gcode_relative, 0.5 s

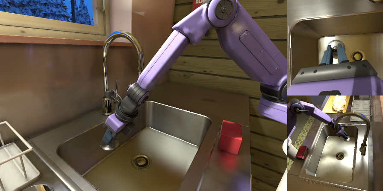R 549 193 907, 51 6 -86, 11 -99 0, 20. Camera 217 477 1215, 53 -78 -33, -82 -57 3

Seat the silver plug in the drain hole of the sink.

G91 G1 X-34.0 Y-42.3 Z-78.3 A0.0 B0.0 C-2.7 S13.8
